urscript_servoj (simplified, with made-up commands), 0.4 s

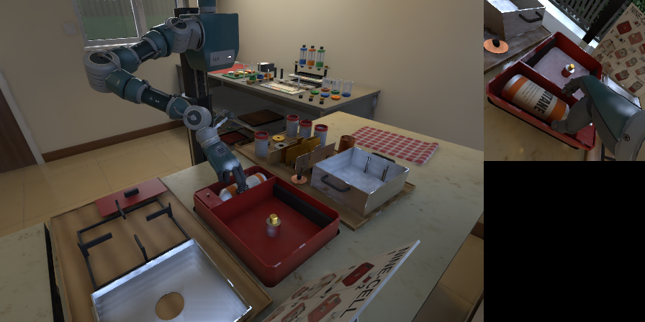R joints 51 72 -77 102 49 -39 50, 523 -310 823, -3 11 -99, 100 -3 -3, 64, tips 16 6 124, 24 85 126, 6 85 125, -10 42 56, -22 42 51. Torso joints 710. Base. Camera 1025 -724 1277, -64 58 -50, 68 73 -2
servoj([0.8952, 1.2557, -1.3390, 1.7860, 0.8636, -0.6783, 0.8772])
rq_move(84)
set_thumb([0.016, 0.006, 0.124])
set_index([0.024, 0.085, 0.126])
set_middle([0.006, 0.085, 0.125])
set_ring([-0.010, 0.042, 0.056])
set_little([-0.022, 0.042, 0.051])
set_torso([0.710])
set_base([0.000, 0.000, 0.0000])

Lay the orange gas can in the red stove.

servoj([0.9108, 1.3531, -1.3699, 1.7931, 1.0251, -0.5785, 0.5706])
rq_move(77)
set_thumb([0.015, 0.006, 0.125])
set_index([0.024, 0.089, 0.126])
set_middle([0.006, 0.087, 0.125])
set_ring([-0.010, 0.040, 0.062])
set_little([-0.021, 0.040, 0.057])
set_base([0.000, 0.000, 0.0001])
